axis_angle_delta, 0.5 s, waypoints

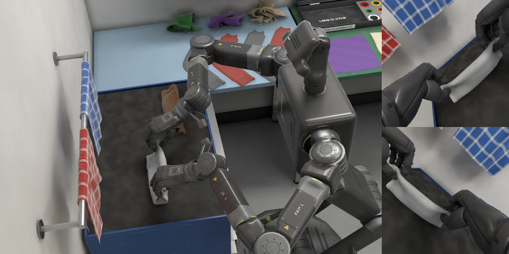R 512 -46 1030, 33 11 -94, 91 22 34, 2, tips 16 40 122, 21 57 125, 4 56 124, -12 53 122, -28 55 109. L 511 125 1029, 33 -11 -94, -91 20 -35, 1, tips 15 -37 124, 21 -54 126, 4 -53 125, -13 -48 122, -28 -49 109. Base. Camera 464 1098 2286, -4 -70 -72, -99 13 -6

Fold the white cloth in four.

right position: -2.5 0.0 -2.2; rotation: 0.28 -0.96 0.00 7.9; gripper: 0.0; thumb: 0.1 0.7 -0.3; index: 0.0 -0.6 -0.2; middle: 0.0 -0.1 -0.1; ring: 0.0 0.0 0.0; little: 0.0 0.0 0.0
left position: -2.5 0.0 -2.2; rotation: -0.23 -0.97 0.04 7.6; gripper: 0.0; thumb: 0.1 -1.4 -0.5; index: -0.1 1.1 -0.4; middle: 0.1 0.4 -0.2; ring: 0.0 0.0 0.0; little: 0.0 -0.1 0.0
base: 0.0 0.0 0.0
